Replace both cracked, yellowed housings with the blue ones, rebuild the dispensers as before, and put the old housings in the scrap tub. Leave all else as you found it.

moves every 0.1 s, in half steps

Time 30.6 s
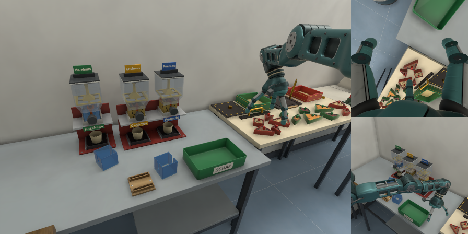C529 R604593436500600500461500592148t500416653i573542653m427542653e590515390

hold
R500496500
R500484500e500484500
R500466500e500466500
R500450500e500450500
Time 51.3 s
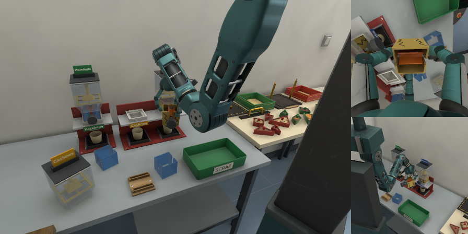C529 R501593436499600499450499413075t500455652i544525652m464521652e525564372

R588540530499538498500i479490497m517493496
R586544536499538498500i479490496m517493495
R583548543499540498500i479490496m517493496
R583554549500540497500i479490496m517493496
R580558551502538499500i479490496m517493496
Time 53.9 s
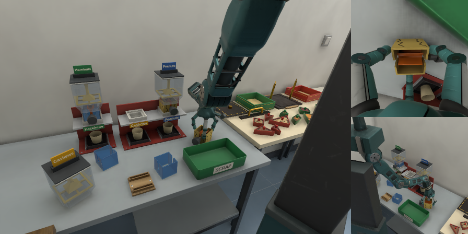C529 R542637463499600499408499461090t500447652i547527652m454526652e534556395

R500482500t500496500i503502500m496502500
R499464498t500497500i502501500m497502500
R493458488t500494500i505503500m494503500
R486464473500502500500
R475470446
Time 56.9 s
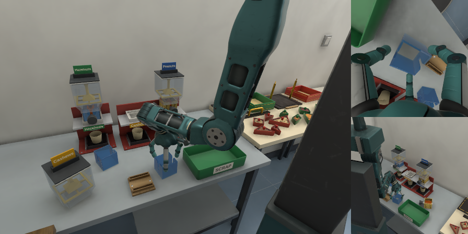C529 R495636403500600500416500446089t500446653i546526652m455526652e533567357

hold
R500500500i503502500m496502500
Rt500503500i497498500m503498500
Rt500509500i491495500m509495500
Rt500512500i490494500m510494500
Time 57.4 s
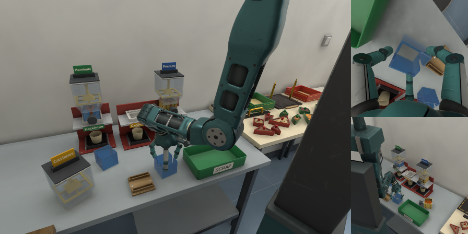C529 R495636403500600500416500446081t500453653i542525653m457525653e533567357

Rt500501500i498499500m502499500
Rt500502499i493496498m507496498
Rt500506498i485492497m515492497
Rt500511498i481489496m519489496
hold
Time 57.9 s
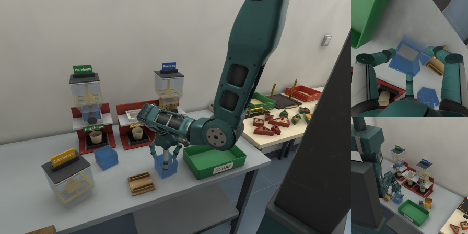C529 R495636403500600500416500446075t500459651i541524652m458524652e533567357

R500498500
R500490500t500506499
R500480500
R500474500
R500472500
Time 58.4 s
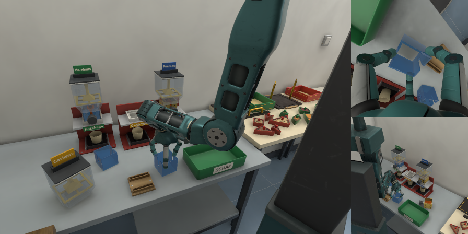C529 R495632403500600500416500446075t500459652i541524652m458524652e534567357

R500480500
Rm519490496
Ri481490496m519490496
Ri481490496m519490496
R498496501i481491496m519490496
R493484508500496500500i481491496m519490496
R487468516500488500500i481491496m519491496
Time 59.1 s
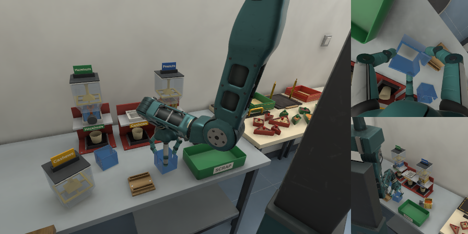C529 R494629404500600500416500445075t500459652i541524652m458524652e534567357

R474450528500478500500i481491496m519491496
R466438538500470500500i481491496m519491496
R461438541500466500500i481491496m519491496
R463442540500462500500i481491496m519491496
R463448537500462500500i481491496m519491496
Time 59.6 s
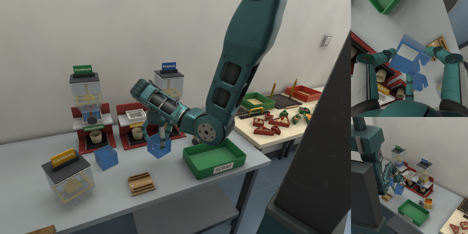C529 R486615413500600500434500425075t500459652i541524652m458524652e528566362

R464452534501462502500i481491496m519491496
R464456534501462502500i481492496m519491496
R465458533500462500500i481492496m519491496
R464460534502462499500i481492496m519491496
R465462533500462500500i481492496m520492496
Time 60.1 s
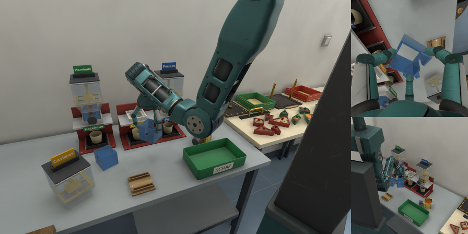C529 R477604422501600500463500407075t500459652i541524652m458524652e521564367

R465464536501462502500i481492496m520492496
R463466537501462502500i480492496m520492496
R463468540501462502500i480492496m520492496
R463470543500462500500i480492496m520492496
R462472548502462499500i480492496m520492496
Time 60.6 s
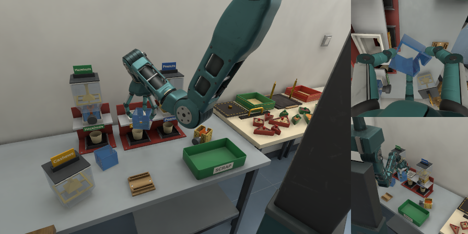C529 R467595432500600500496500400075t500459652i541524652m458524652e514561374

R461476554503462500500i480492496m520492496
R460480563501462502500i480493496m520492496
R462488571500462500500i480493496m520492496
R467498583500466500500i480493496m520492496
R472510587501470502500i480493496m520493496
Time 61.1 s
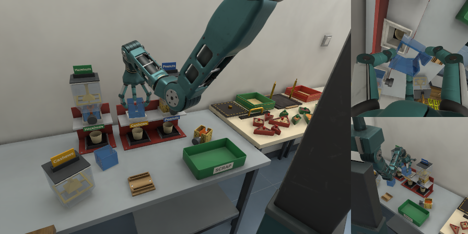C529 R457592449501600501530500404075t500459652i541524652m458524652e506553387

R482518571501478502500i480493496m520493496
R491522546501486502500i480493496m520493496
R499516521i480493496m520493496
R499504506i480493496m520493496
Ri480493496m520493496
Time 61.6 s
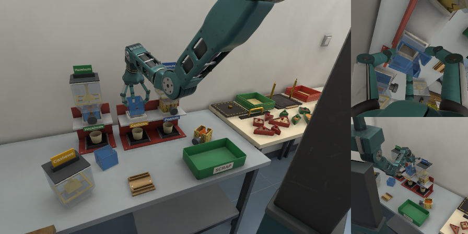C529 R455595460500600501540501409075t500459652i541524652m458524652e504549394

Ri480493496m520493496
R500502500t500505499i480493496m521493496
R500510500502500499500i479494496m521493496
R502516499i479494496m521493496
R502520496i479494496m521493496
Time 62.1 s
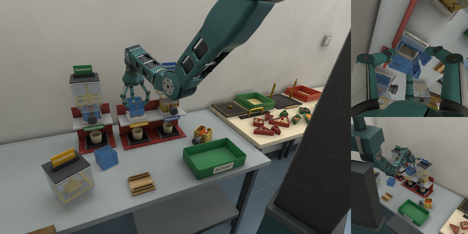C529 R455597460501600502540501408075t500459652i541524652m458524652e504549393

R500518497i479494496m521493496
R500518497i479494496m521493496
R500516497i479494496m521493496
R502510499i479494496m521493496
Ri479494496m521493496
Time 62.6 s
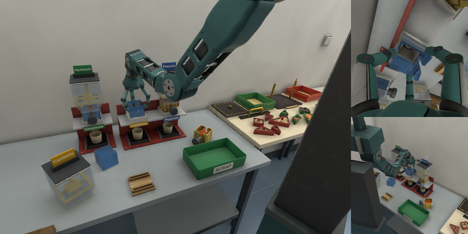C529 R455601459500600502540502408075t500459652i541524652m458524652e505550392

Ri479494496m521493496
Ri479494496m521494496
Ri479494496m521493496
Ri479494496m521494496
Rt500503499i484495497m516495497
Rt500501500i494498500m506498500
Rt500499500i501500500m499500500
Rt500499500i501501500
Rt500498500i501501500m499501500
Rt500497500i502501500m498501500
Rt500492500i505503500m495503500
